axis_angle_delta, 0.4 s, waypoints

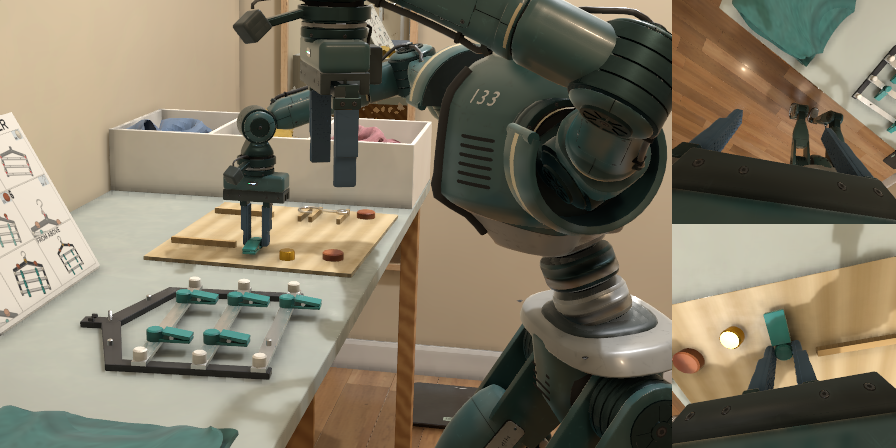R 329 -544 33, 0 0 -100, 92 -39 0, 23. L 371 330 346, 0 0 -100, 0 -100 0, 110. Base. Camera 585 1377 556, -20 -95 -25, -98 20 2

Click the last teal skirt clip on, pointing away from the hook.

right position: 0.1 2.3 3.2; rotation: -0.01 -0.02 1.00 5.8; gripper: 1.3
left position: 0.0 0.0 0.0
base: 0.0 0.0 0.0
